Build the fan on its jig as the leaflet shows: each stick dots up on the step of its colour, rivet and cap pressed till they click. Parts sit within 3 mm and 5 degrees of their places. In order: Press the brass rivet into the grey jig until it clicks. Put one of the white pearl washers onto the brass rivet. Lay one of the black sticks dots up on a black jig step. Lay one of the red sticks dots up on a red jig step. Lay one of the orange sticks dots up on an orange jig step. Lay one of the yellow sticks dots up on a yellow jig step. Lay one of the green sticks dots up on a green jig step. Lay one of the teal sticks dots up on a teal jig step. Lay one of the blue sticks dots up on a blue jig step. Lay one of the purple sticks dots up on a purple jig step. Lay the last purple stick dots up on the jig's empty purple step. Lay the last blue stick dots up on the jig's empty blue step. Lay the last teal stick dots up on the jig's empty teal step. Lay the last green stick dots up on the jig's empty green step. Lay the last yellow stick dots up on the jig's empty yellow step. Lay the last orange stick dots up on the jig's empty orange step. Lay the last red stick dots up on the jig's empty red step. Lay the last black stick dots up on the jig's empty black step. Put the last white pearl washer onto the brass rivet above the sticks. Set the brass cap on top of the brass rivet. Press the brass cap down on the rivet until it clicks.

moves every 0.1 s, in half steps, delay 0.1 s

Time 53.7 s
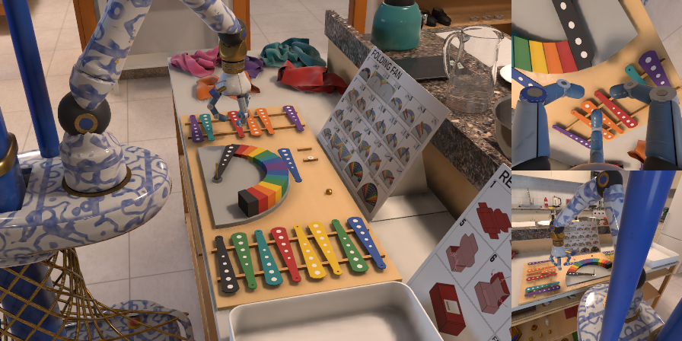C532 R480670600499600500451500587040t500472633i525514632m476514632e440558545

R514534608501480497500
R510548586501486497500
R506540551503492497500
R503524520503496497500
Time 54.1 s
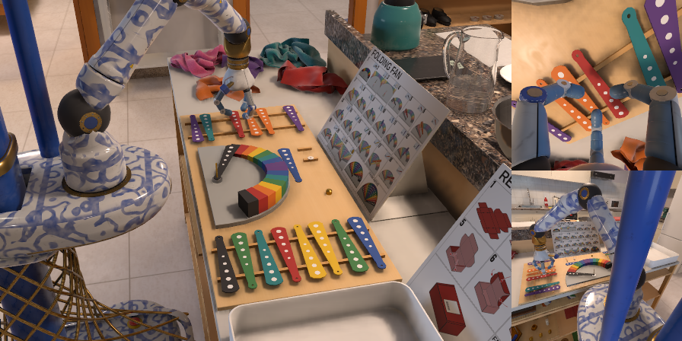C532 R483678621500600499440500580040t500472633i525514632m476514632e450570559

R501510504
hold
hold
R499498498500500500500
hold
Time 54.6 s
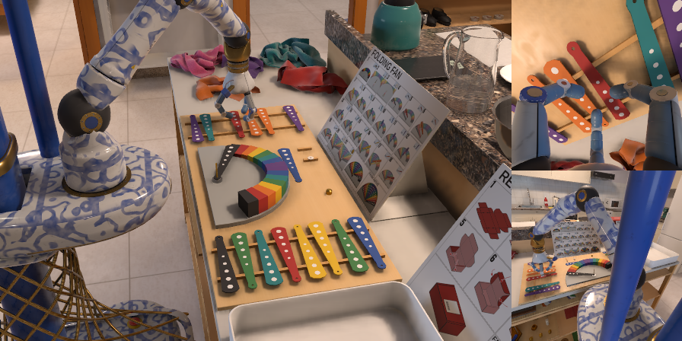C532 R483680622501600501439500579040t500472633i525514632m476514632e451572562

R500500500
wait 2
R500512500
R500522500
R498528501501500502500
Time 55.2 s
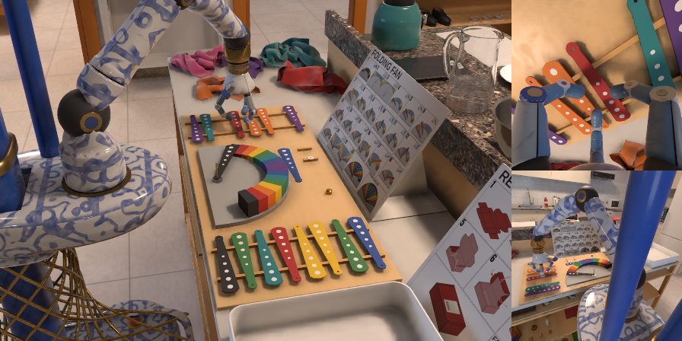C532 R483682622501600500439500579040t500472633i525514632m476514632e452573562

R498526501
R500520500
R500512500
hold
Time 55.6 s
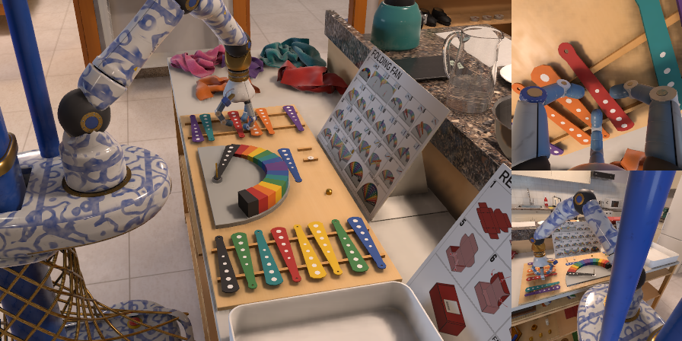C532 R483687623500600501439499579040t500472633i525514632m476514632e453576563

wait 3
Rt500503500i498499500m502499500
Rt500506500i496497500m504498500
Rm504498500
Ri496497500m504498500
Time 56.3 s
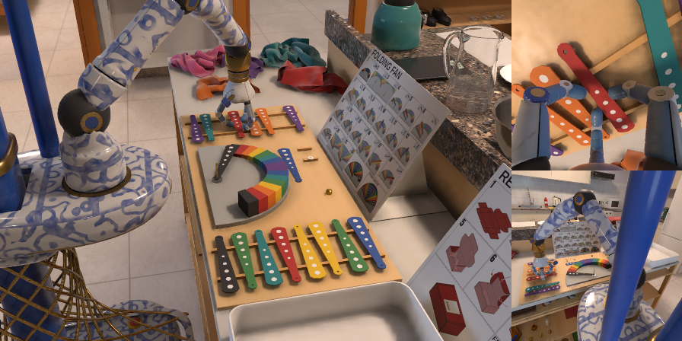C532 R483688623500600501439500579034t500476633i522513632m478513633e454576564

Rt500503500i496498500m504498500
Ri500501500m504498500
Rt500499500i499500500m501500500
Rt500501498i494497497m504498497
R499498498m504498497
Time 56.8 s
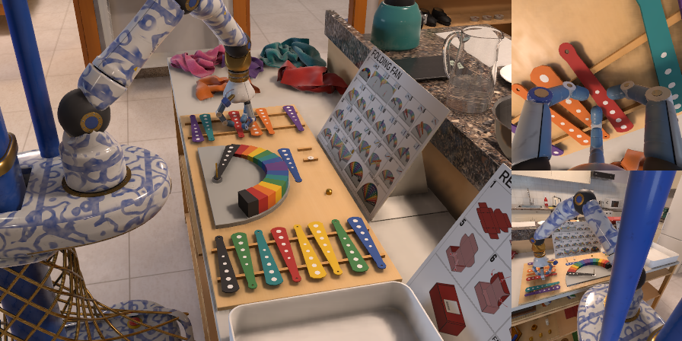C532 R483687623500600501439499579029t500479633i521512633m481510633e454576563

R500484494500502500500t500503498i494496497m505498497
R500466487500504500500t500502499
R494438466500508500500m504499499
R491420441501514502500
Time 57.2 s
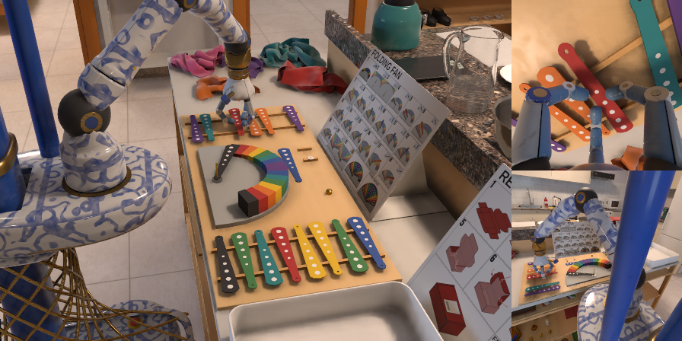C532 R483684621500600501440499580027t500479632i520511632m482509631e452573562

R484430412500522504500
R483452391500526504500
R480476377500530504500
R478492365500532504500
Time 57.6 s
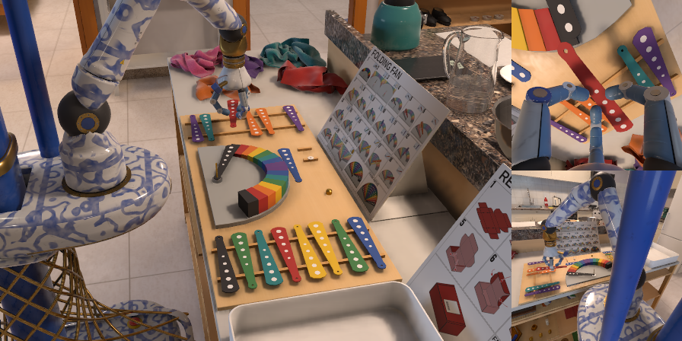C532 R480670603499600502453498588026t500479632i520511632m483509632e442560547

R476498362500532504500
R478500365498532505500
R480506377498530505500
R483512402498524505500
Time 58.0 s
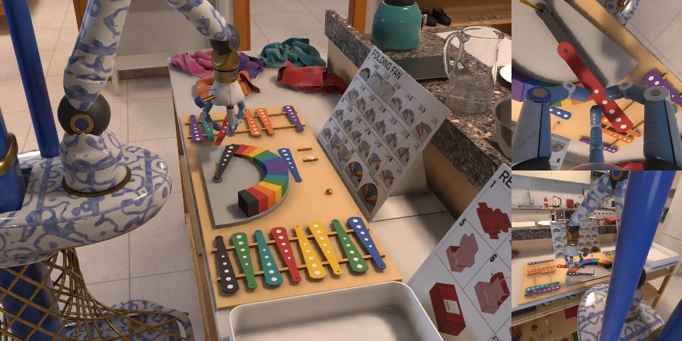C532 R475669574497600503475497597026t500479632i520510632m483508632e429552535

R489514436497516503500
R496512472
R498506490498502501500
hold
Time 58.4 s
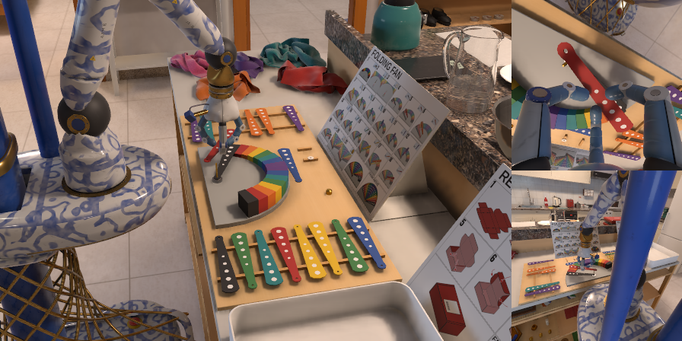C532 R473671559496600503487497599026t500479632i520510632m483508632e426550531

hold
hold
hold
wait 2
R512502504
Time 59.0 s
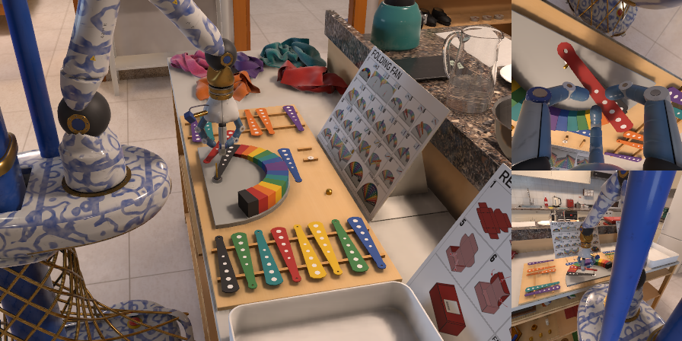C532 R473672559496600502488497599026t500479632i520510632m483508632e426550531

R524504506
R525506505
R521506505499500498500
R512508504
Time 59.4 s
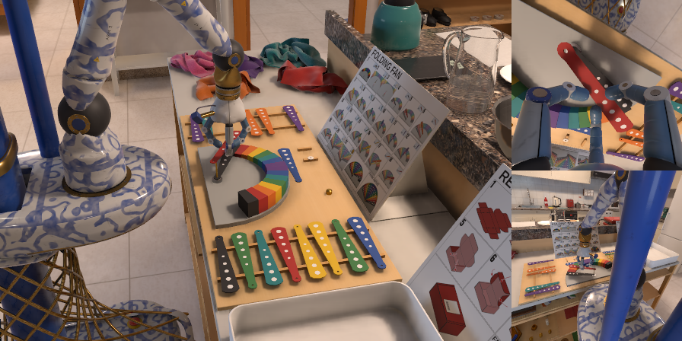C532 R478673560495600502488497599026t500479632i520510632m483508632e430552531

R505510502
R500508500
R498506501
hold
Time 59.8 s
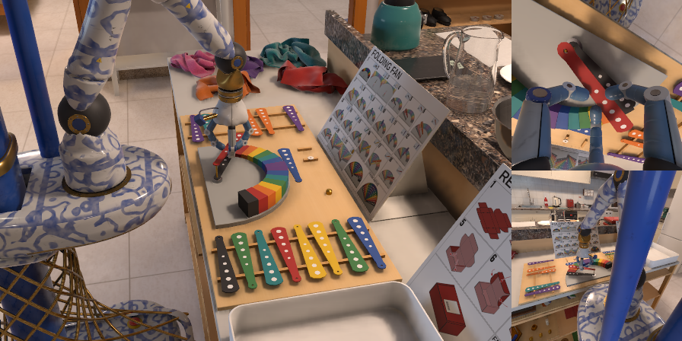C532 R479674561496600502488498599026t500479632i520510632m483508632e432553532

hold
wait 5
R502512499
R500524500
R500532500
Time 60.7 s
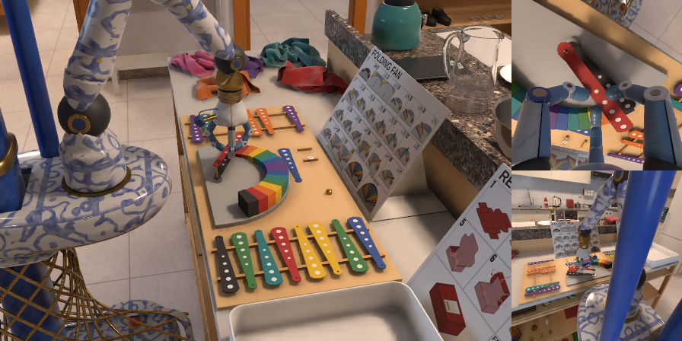C532 R479676561496600502488498599026t500479632i520510632m483508632e433553532

R500534500
R499526498
R499512498
R500504500
